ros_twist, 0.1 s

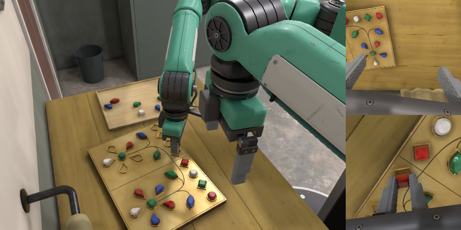R 554 -135 850, 0 0 -100, 45 89 0, 18. L 537 128 1115, 0 0 -100, 0 100 0, 110. Camera 692 427 1465, -17 -74 -65, -97 22 0

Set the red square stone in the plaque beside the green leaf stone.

right_twist: {linear: {x: -0.001, y: -0.004, z: -0.026}, angular: {x: 0.00, y: 0.00, z: 0.00}}
right_gripper: {position: 0.017}
left_twist: {linear: {x: 0.000, y: 0.000, z: 0.000}, angular: {x: 0.00, y: 0.00, z: 0.00}}
left_gripper: {position: 0.110}
